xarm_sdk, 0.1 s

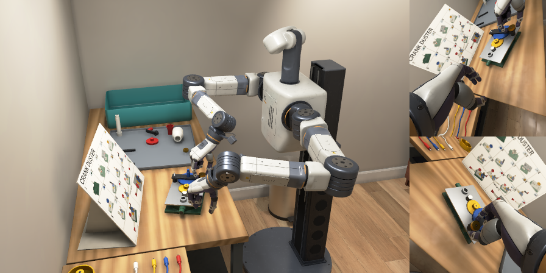R 446 139 83, 0 -1 -100, 97 24 0, 18, tips 15 24 125, 15 69 125, 7 44 70, -10 42 60, -22 41 55. L 489 411 132, 0 0 -100, -64 77 -1, 40, tips 15 -20 124, 23 -75 125, 6 -75 125, -10 -41 65, -22 -39 59. Base. Camera 677 1453 926, -16 -88 -45, -98 20 -2
right.set_servo_cartesian([445.6, 139.1, 82.5, 179.9, 0.4, 104.0])
right.set_gripper_position(159)
right.move_thumb(14.5, 23.6, 124.6)
right.move_index(15.5, 69.3, 125.5)
right.move_middle(6.7, 43.8, 69.6)
right.move_ring(-9.9, 42.2, 60.5)
right.move_little(-22.3, 40.6, 55.0)
left.set_servo_cartesian([488.8, 410.8, 132.0, -179.7, 0.1, -140.4])
left.set_gripper_position(355)
left.move_thumb(14.8, -19.6, 124.2)
left.move_index(23.4, -74.6, 125.1)
left.move_middle(6.2, -74.6, 125.4)
left.move_ring(-10.2, -40.7, 65.5)
left.move_little(-21.5, -38.7, 59.4)
base.move(0.0, 0.0, 0.0)

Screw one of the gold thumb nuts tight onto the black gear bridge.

right.set_servo_cartesian([444.7, 138.7, 82.5, 179.9, -0.1, 131.0])
right.set_gripper_position(160)
right.move_thumb(14.6, 23.5, 124.7)
right.move_index(15.4, 69.3, 125.5)
right.move_middle(6.7, 43.8, 72.4)
right.move_ring(-9.9, 42.4, 61.6)
right.move_little(-22.2, 40.3, 56.2)
left.set_servo_cartesian([488.8, 411.0, 132.0, -179.7, 0.1, -140.4])
left.set_gripper_position(356)
left.move_thumb(14.9, -19.4, 124.2)
left.move_index(23.4, -74.7, 125.1)
left.move_middle(6.1, -74.7, 125.4)
left.move_ring(-10.3, -40.7, 65.3)
left.move_little(-21.4, -38.9, 58.6)
